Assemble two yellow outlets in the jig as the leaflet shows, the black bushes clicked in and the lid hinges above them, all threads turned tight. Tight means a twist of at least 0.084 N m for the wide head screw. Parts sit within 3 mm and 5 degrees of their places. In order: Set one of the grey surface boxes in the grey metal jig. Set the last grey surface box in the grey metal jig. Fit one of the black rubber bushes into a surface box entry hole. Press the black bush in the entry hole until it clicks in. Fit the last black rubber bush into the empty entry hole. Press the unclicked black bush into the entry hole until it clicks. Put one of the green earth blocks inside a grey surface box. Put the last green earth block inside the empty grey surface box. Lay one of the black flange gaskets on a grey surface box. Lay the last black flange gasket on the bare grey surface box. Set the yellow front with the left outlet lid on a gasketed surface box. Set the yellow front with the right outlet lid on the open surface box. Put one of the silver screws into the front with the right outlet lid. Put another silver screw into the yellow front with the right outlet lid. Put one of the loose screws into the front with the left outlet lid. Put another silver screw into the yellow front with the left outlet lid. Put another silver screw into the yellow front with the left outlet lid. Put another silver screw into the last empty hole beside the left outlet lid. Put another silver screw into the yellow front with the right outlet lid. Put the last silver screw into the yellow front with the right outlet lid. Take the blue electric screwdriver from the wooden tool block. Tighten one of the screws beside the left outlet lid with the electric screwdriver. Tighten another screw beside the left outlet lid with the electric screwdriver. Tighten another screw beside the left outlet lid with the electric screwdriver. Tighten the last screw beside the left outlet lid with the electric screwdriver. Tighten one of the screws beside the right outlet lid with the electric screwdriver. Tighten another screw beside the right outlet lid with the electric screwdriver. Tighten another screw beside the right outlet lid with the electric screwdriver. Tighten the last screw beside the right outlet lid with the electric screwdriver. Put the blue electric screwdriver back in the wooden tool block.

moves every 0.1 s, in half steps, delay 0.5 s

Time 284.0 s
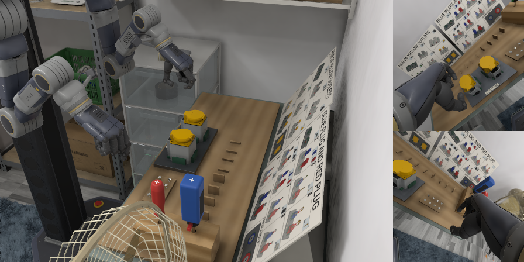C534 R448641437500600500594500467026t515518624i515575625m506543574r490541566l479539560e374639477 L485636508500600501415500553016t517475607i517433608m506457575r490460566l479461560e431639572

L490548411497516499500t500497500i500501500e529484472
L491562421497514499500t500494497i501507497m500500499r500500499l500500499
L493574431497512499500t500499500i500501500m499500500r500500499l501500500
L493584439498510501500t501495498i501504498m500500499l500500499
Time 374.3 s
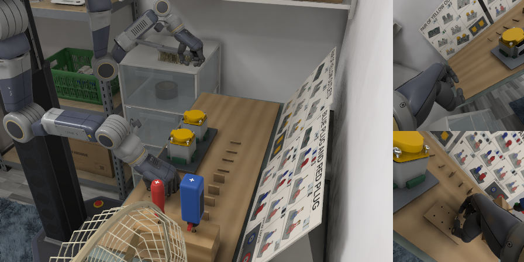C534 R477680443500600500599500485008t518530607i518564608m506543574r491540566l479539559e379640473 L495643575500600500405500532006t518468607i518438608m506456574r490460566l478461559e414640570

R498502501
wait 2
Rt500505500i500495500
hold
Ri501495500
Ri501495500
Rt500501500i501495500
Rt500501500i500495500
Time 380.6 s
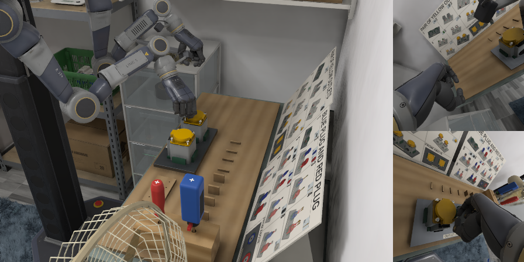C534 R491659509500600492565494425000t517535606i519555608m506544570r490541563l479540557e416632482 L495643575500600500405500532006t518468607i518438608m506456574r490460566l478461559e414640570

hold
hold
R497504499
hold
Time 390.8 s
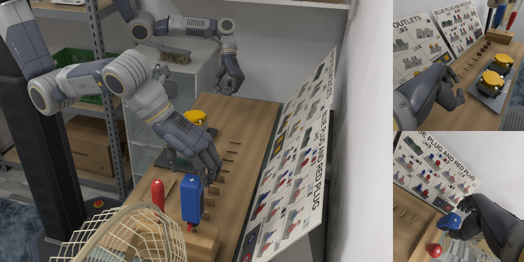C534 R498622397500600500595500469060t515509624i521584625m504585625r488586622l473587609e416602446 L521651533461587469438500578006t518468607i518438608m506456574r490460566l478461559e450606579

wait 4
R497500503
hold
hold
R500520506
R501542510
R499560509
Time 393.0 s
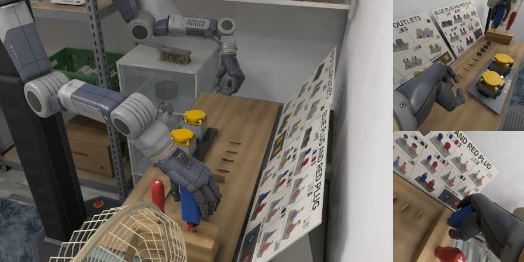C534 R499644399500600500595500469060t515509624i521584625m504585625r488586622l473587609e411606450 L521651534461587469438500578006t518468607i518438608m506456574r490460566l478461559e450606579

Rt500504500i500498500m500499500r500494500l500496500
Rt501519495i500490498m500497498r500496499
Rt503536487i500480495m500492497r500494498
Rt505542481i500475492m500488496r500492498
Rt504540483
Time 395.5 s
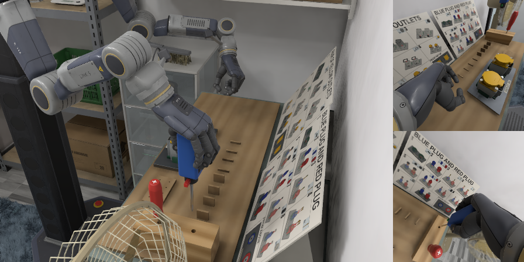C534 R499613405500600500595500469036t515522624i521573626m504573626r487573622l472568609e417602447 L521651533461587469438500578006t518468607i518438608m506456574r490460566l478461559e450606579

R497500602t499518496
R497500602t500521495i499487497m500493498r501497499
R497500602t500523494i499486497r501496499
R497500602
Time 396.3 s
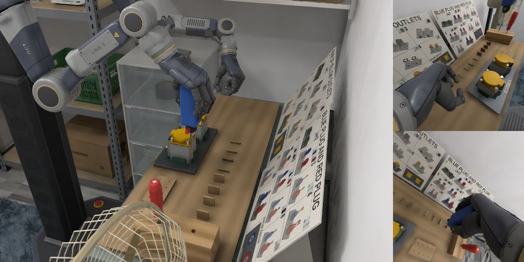C534 R498612451500600500595500469036t514521624i521572625m504573625r488572622l472568609e411609462 L521651534461587469438500578006t518468607i518438608m506456574r490460566l478461559e450606579

R496518594i499489497
R496518573t501519496i499489498
R496518541
R497516516
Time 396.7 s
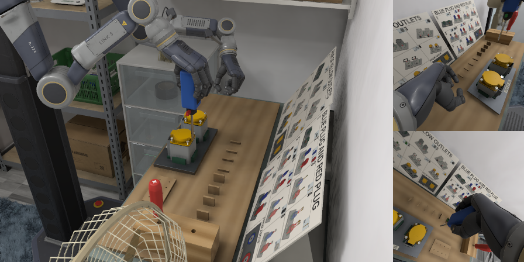C534 R498613473500600500595500468036t514521624i521571625m504573625r488572621l472568609e411609467 L521651534461587469438500578006t518468607i518438608m506456574r490460566l478461559e450606579

R497510505
R498504501t501517496i499490498m501494498
R496502499t501516497i499491498
Rt500515497m500495499
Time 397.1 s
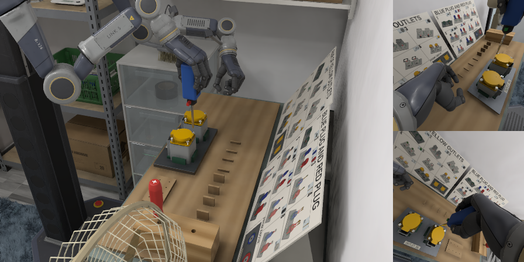C534 R498617489500600500595500468036t515521624i521572625m504573625r488572622l472568609e412609471 L521651534461587469438500578006t518468607i518438608m506456574r490460566l478461559e450606579

hold
Rt500515497
Ri500492498
Rt500514497
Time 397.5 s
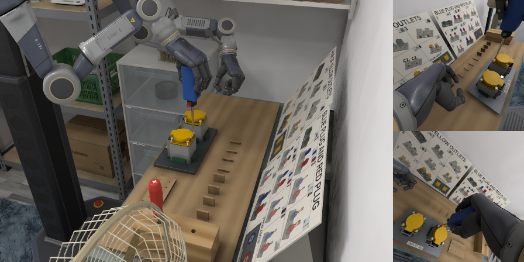C534 R498619490500600500595500468036t515521624i521572625m504573625r488572622l472568609e411609471 L521651534461587469438500578006t518468607i518438608m506456574r490460566l478461559e450606579

hold
hold
R497500499t500516496i499491498m501495498
hold
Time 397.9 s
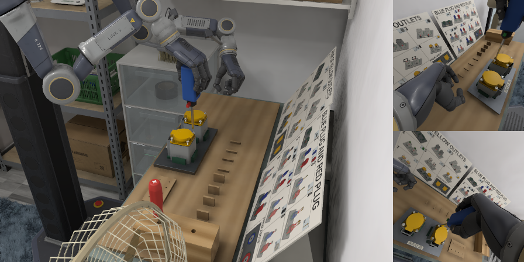C534 R498619490500600500595500468036t515521624i521572625m504573626r488572622l472568609e411609471 L521651534461587469438500578006t518468607i518438608m506456574r490460566l478461559e450606579

hold
Rt500519496i499489498m501494498
Rt501522495i499488498m500493498r500498499
hold
Rt501521495i499488497
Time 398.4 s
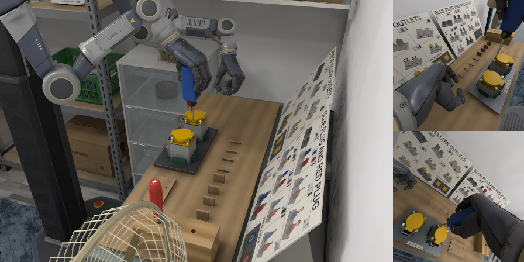C534 R498619490500600500595500468036t515521624i521572625m504573625r488572622l472568609e411609471 L521651534461587469438500578006t518468607i518438608m506456574r490460566l478461559e450606579

Rt500518496i500489497
Rt500516496i500490497m501494498r501499500
R497500499498500501500t500515497i500491498m501495498
R499502504496500501500
R501504510494500502500t500518496i499490498m501494498
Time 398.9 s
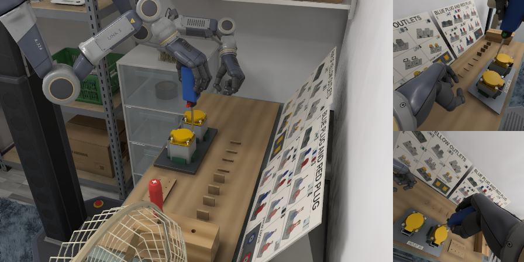C534 R498619490500600500595500468036t515522624i521572626m504573625r488572621l472568609e411609471 L521651534461587469438500578006t518468607i518438608m506456574r490460566l478461559e450606579

R502506508t500520495i499489498
R501508504498500501500
R498508501
R496508499
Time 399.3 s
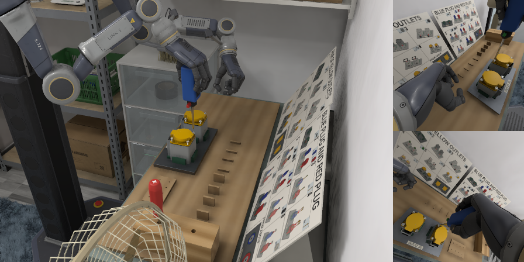C534 R498619490500600499595500468036t515521624i521572625m504573625r488572622l472568609e411609471 L521651534461587469438500578006t518468607i518438608m506456574r490460566l478461559e450606579

R496510499t500519496
R497510499t501518496
R497514499
R497516499
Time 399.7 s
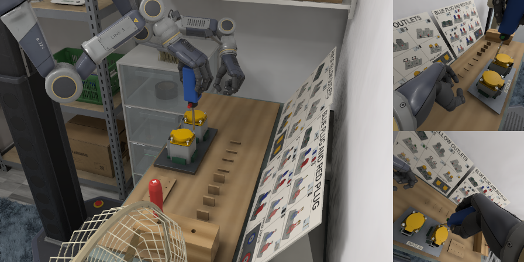C534 R499621492499600497595500468036t515521624i521572625m504573625r488572622l472568609e412609471 L521651534461587469438500578006t518468607i518438608m506456574r490460566l478461559e450606579

R495516497
R495516497t501520495
R495516497
Rt501521495i499488497m500493498
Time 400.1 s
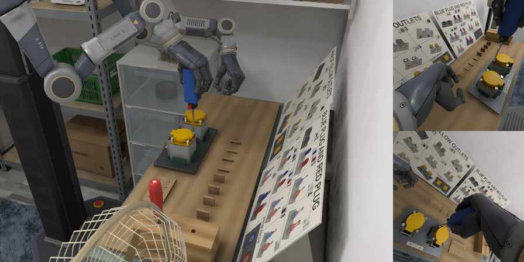C534 R499622492500600497595499468036t515521624i521572625m504573625r488572622l472568609e412609471 L521651534461587469438500578006t518468607i518438608m506456574r490460566l478461559e450606579

Rt501522495i499486497m500492498
R494516496t501523494r500498500
Rt501524494
hold
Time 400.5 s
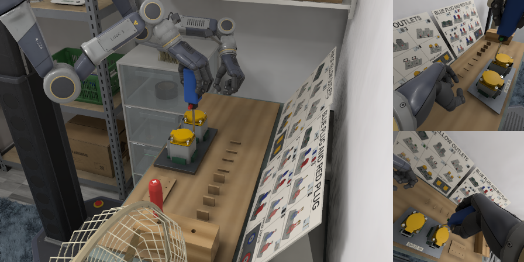C534 R499622492500600497595499468036t515522624i521572625m504573625r488572622l472568609e411609471 L521651534461587469438500578006t518468607i518438608m506456574r490460566l478461559e451606579

Rt501523494
hold
hold
R495516497t501521495
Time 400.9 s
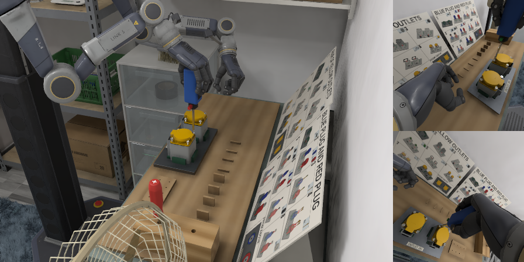C534 R499623492500600497595499468035t515522624i521572625m504573625r488572622l472568609e411609471 L521651534461587469438500578006t518468607i518438608m506456574r490460566l478461559e451606579

hold
hold
Ri499487497
hold
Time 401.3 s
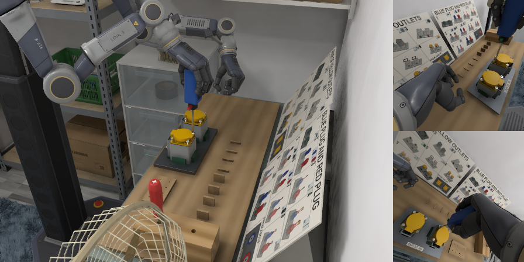C534 R499623492499600497595499468035t515522624i521572625m504573625r488572622l472568609e411609471 L521651534461587469438500578006t518468607i518438608m506456574r490460566l478461559e451606579

Rt501520495
R495514497
hold
hold
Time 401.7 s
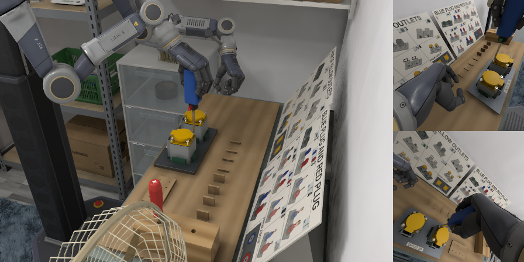C534 R499623492500600497595499468035t515522624i521572625m504573625r488572622l472568609e411609471 L521651534461587469438500578006t518468607i518438608m506456574r490460566l478461559e451606579

R495516497
hold
hold
Rt500521495
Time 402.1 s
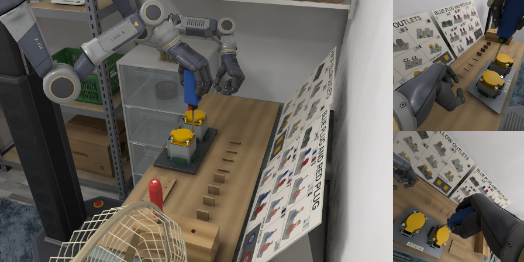C534 R499623492499600497595499468035t515522624i520572625m504573625r488572622l472568609e411609471 L521651534461587469438500578006t518468607i518438608m506456574r490460566l478461559e451606579

R494514496
Rt500523495i500486497m501492498r499498500
hold
hold
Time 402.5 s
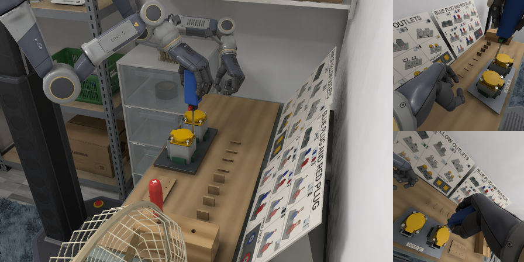C534 R499624492500600497595499468035t515522624i520572625m504572625r488572622l472568609e411609471 L521651534461587469438500578006t518468607i518438608m506456574r490460566l478461559e451606579

R493514498t501521495i499487497m501493498r500497499
Rt500519495i499489497
R495514497t500517496m501494498
Ri499490498r500499500
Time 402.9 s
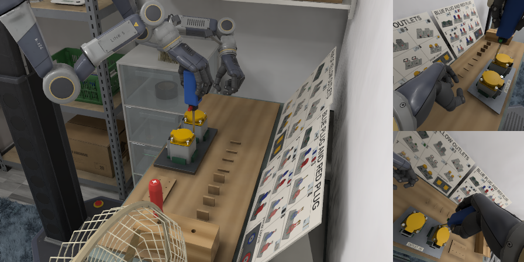C534 R499624492500600497595499468035t515522624i521572625m504573625r488572622l472568609e411609471 L521651534461587469438500578006t518468607i518438608m506456574r490460566l478461559e451606579

R497514497t501521495i499488497m500493498r500498500
Rt502526493i499486497m500492498
hold
R495510497r501497499
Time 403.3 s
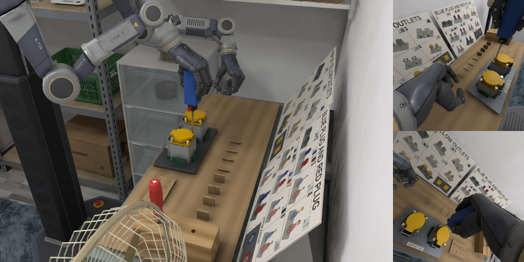C534 R499624492499600497595500468036t515521624i521571625m504572625r487571622l472568609e411609471 L521651534461587469438500578006t518468607i518438608m506456574r490460566l478461559e451606579

hold
R495510497t502524494
hold
Rt502522494i499487497m501493498r500498500
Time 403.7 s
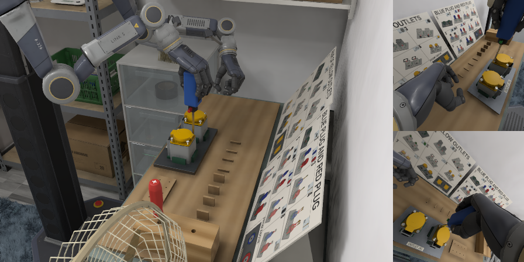C534 R499625492499600497595500468035t514521624i521571625m504572625r487572622l472568609e411609471 L521651534461587469438500578006t518468607i518438608m506456574r490460566l478461559e451606579

Rt503521495i499488497
Rt505520496i499490498
Rt507521496m500494499
Rt509521496
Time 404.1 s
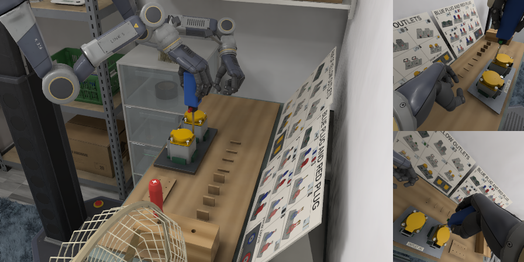C534 R499625492499600497595500468036t514521624i521571625m504572625r488572622l472568609e410610471 L521651534461587469438500578006t518468607i518438608m506456574r490460566l478461559e451606579

Rt511522496i499492499
Rt515522496i499495499m500495499r499496499
Rt519520497i499498499m499496499r499497499
Rt516515498i499499499m499497499r498497499
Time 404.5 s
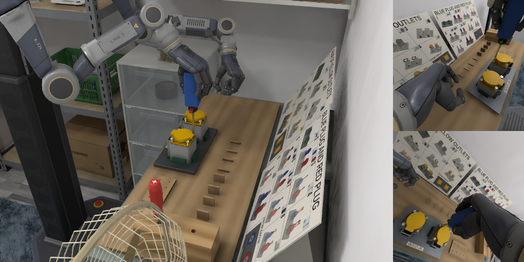C534 R499625492499600496595500469036t509519624i521569625m505572625r488573622l472568609e410610471 L521651534461587469438500578006t518468607i518438608m506456574r490460566l478461559e451606579

R496506495t515513499i499500500m499498499r498498499
R496502495501504502500t515515498i500499500m499497499
R495498497500492500500t518521496i500496499m499495499r499497499
R493494498502480499500t519526494i500493498m499494498
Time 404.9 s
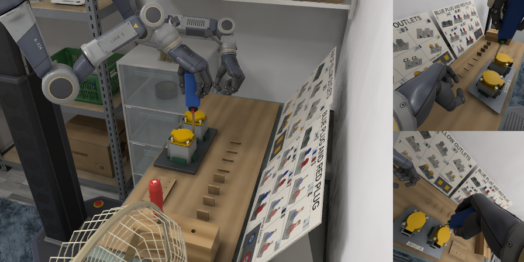C534 R499625492499600496595499470036t505518624i521568625m505572625r489576622l472568609e410610471 L521651534461587469438500578006t518468607i518438608m506456574r490460566l478461559e451606579

R494492500502474499500t518527493i499491498m499493498r500496499
R496490499499474498500t515527493i499489498m499492498
R496490499499474498500i499487497
R494490502501472497500t510525493r500497500
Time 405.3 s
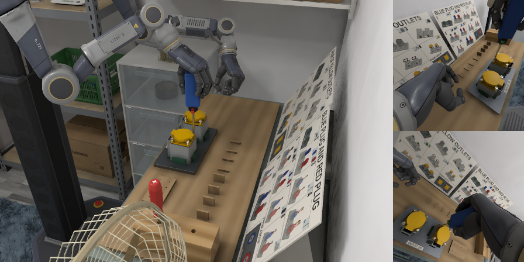C534 R499625492498600496596500472038t507519624i520570625m505573625r488577622l472568609e410610471 L521651534461587469438500578006t518468607i518438608m506456574r490460566l478461559e451606579

R494492500500474500500t507523494
R496494499500478500500t505521495i500487497m500493498
R498496501502486499500t503519495m500494498r500499500
R496498499502494499500t501518496i501488498r500499500
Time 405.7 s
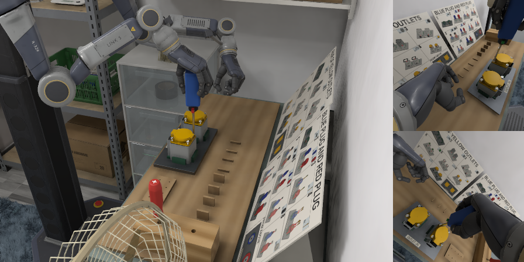C534 R498624491499600496600500493037t516521624i520572625m504573625r487575621l472568609e408611469 L521651534461587469438500578006t518468607i518438608m506456574r490460566l478461559e450606579

R496498499500498500500t500517496m501495499
Rt499517496r500499500
Rt498516497
Rt498515497i500489498m500495498
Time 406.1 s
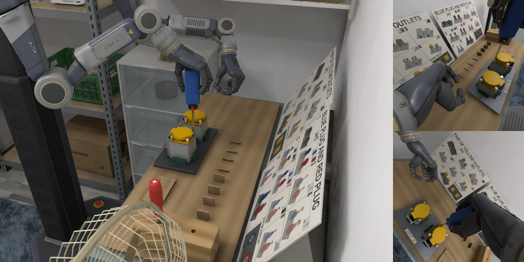C534 R498623492500600496599500512036t521521625i520573625m504572625r487572621l472568609e407611468 L521651534461587469438500578006t518468607i518438608m506456574r490460566l478461559e450606579

Rt498514497i500490498
R497500499500498500500t498513497i500491498m500496498
hold
Rt498514497
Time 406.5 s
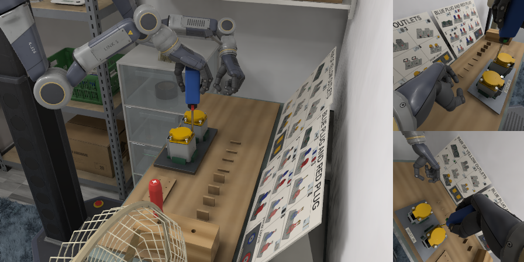C534 R497623492500600496599500514036t521521625i520573626m505572626r487572621l472568609e407611468 L521651534461587469438500578006t518468607i518438608m506456574r490460566l478461559e450606579

R497496499t499519496i500489498m500495499
R497484499t499522494i500488497m500494498r501498500
R497472497500502500500
R494474487500514500500t499521495
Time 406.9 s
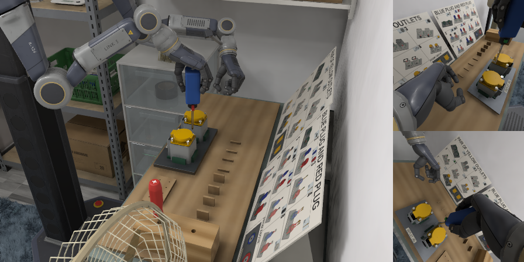C534 R498623492500600496599500515037t519520625i521572626m504572625r487572621l472568609e407611468 L521651534461587469438500578006t518468607i518438608m506456574r490460566l478461559e450606579

R492482475500528500500t498520495
R492488467500534500500
R491492465500536500500
R489494466500538500500
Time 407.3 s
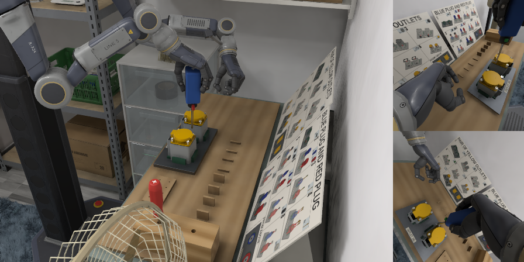C534 R498620492500600497599500515037t518521624i521572625m504572625r488572621l472568609e409610467 L521651534461587469438500578006t518468607i518438608m506456574r490460566l478461559e450606579

R489498466500536500500
R492506475500526500500
R495512485500516500500
R497510490498508501500
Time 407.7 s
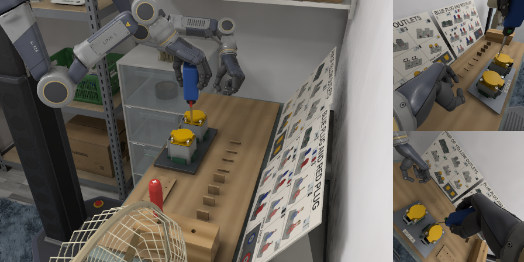C534 R496616485499600497600500490037t517521624i521572625m504572625r488572622l472568609e409610468 L521651534461587469438500578006t518468607i518438608m506456574r490460566l478461559e450606579

R496506495498504501500t498521495r500497499
hold
hold
hold
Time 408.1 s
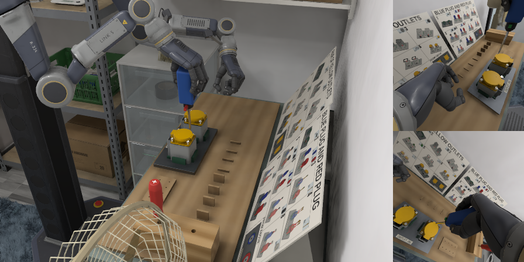C534 R495617480499600498596500471037t517521624i521572625m504572625r488572622l472568609e408610468 L521651534461587469438500578006t518468607i518438608m506456574r490460566l478461559e450606579

R498502501494500500500
R496504501490500501500
R497504503489500504500
R497504503487500504500
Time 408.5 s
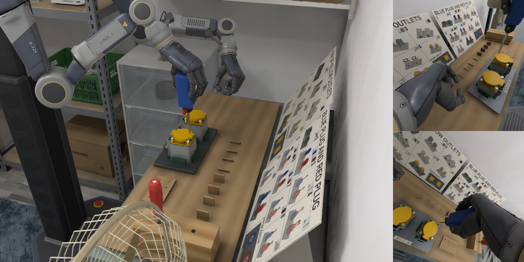C534 R495618479498600497595501468037t516520624i521572625m504572625r488572621l472568609e407611469 L521651534461587469438500578006t518468607i518438608m506456574r490460566l478461559e450606579

R497508503486500502500
R497510503488500502500
R496510501
R497510499t497521495
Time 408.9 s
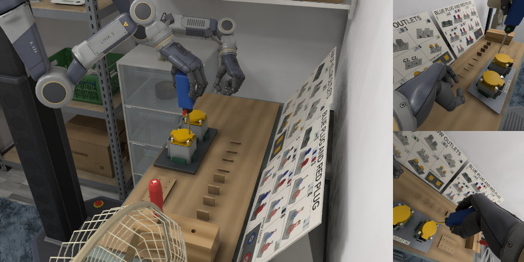C534 R495619479498600492595500468037t516520624i521572625m504572625r488572621l472568609e408610469 L521651534461587469438500578006t518468607i518438608m506456574r490460566l478461559e450606579

R497512499
R497512499
R496510499
R496512499
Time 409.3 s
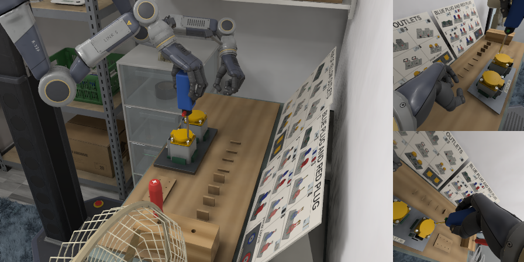C534 R495621480495598483595499468037t516520624i521572625m504572625r488572621l472568609e409610469 L521651534461587469438500578006t518468607i518438608m506456574r490460566l478461559e450606579

R497514499
Rt500522495r500497500l500499500
Rt500523494
Rt500524494
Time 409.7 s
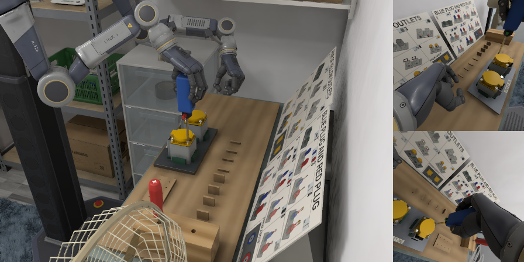C534 R495622480496598483595498468037t515520624i521572625m504572625r488572621l472568609e408610469 L521651534461587469438500578006t518468607i518438608m506456574r490460566l478461559e450606579

R495514497i500488498
Rt501525494
Rm500493498r500496499
Rt501524494l501500500
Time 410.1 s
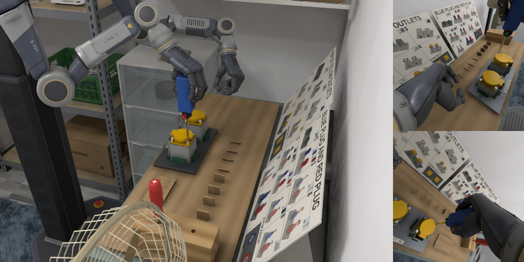C534 R495623480496598483595498468037t514520624i521571625m504572625r488573621l472568609e408610469 L521651534461587469438500578006t518468607i518438608m506456574r490460566l478461559e451606579

Rm500494498
R495514497t500523495i500489498r501497500
Rt500522495
Rl500499500
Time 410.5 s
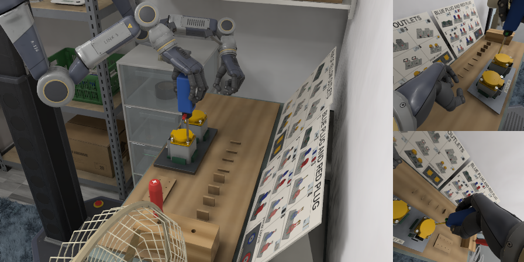C534 R495623480496598483595498468037t514520624i521571625m504572625r488573621l472568609e408610469 L521651534461587469438500578006t518468607i518438608m506456574r490460566l478461559e451606579

Ri500490498m500495499
Rt500521495r500497499
R495514497
hold
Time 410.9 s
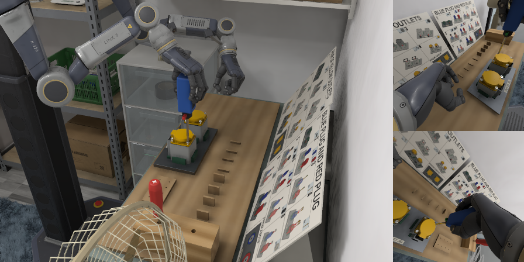C534 R495623480496598483595498468037t515520624i521571625m504572625r488572621l473568609e408611469 L521651534461587469438500578006t518468607i518438608m506456574r490460566l478461559e451606579

hold
hold
hold
hold
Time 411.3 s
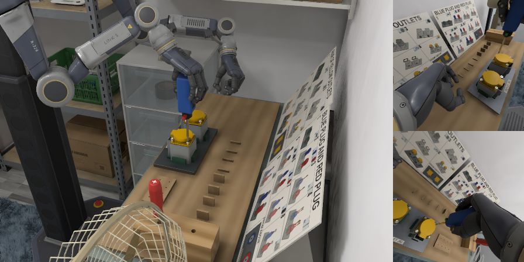C534 R495623480496598483595498468037t515520624i521571625m504572625r488572621l473568609e408611469 L521651534461587469438500578006t518468607i518438608m506456574r490460566l478461559e451606579

R495514497
Rt501521496r500498500l499501500
hold
hold
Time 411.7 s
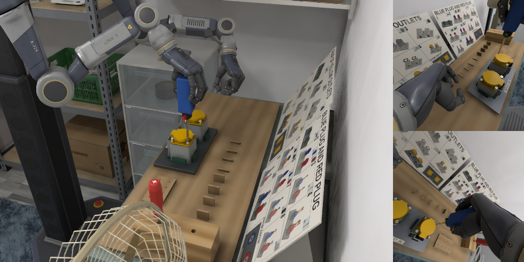C534 R495623480496598483595498468037t515520624i521571625m504572625r488572621l473568609e407611469 L521651534461587469438500578006t518468607i518438608m506456574r490460566l478461559e451606579

Rl500499500
Rt501520496i500491498l501499500
R495514497t501519496
hold
